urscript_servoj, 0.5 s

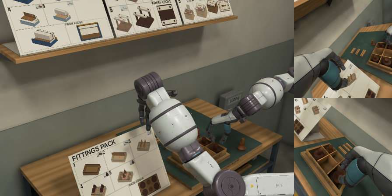R joints 143 12 -90 108 -111 79 -99, 645 236 126, 3 2 -100, 94 34 3, 23, tips 21 36 153, 30 78 154, 6 81 155. L joints 131 66 -49 67 91 -101 -26, 733 629 322, -1 0 -100, -87 50 0, 32, tips 22 -32 154, 30 -84 155, 6 -84 154. Torso joints 284. Base. Camera -192 1451 1026, 68 -60 -43, -65 -76 3
servoj([2.4966, 0.2014, -1.5743, 1.8906, -1.9448, 1.3810, -1.7273]) # right
rq_move(206) # right
set_thumb([0.021, 0.036, 0.153]) # right
set_index([0.030, 0.078, 0.154]) # right
set_middle([0.006, 0.081, 0.155]) # right
servoj([2.2905, 1.1475, -0.8499, 1.1649, 1.5905, -1.7581, -0.4541]) # left
rq_move(186) # left
set_thumb([0.022, -0.032, 0.154]) # left
set_index([0.030, -0.084, 0.155]) # left
set_middle([0.006, -0.084, 0.154]) # left
set_torso([0.284])
set_base([0.000, 0.000, 0.0000])

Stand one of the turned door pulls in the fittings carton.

servoj([2.5215, 0.4020, -1.5561, 2.0919, -1.9125, 1.4020, -1.7374]) # right
rq_move(200) # right
set_thumb([0.022, 0.035, 0.153]) # right
set_index([0.030, 0.081, 0.154]) # right
set_middle([0.006, 0.082, 0.155]) # right
servoj([2.2888, 1.1487, -0.8498, 1.1649, 1.5913, -1.7569, -0.4550]) # left
rq_move(187) # left
set_base([0.000, 0.000, -0.0002])
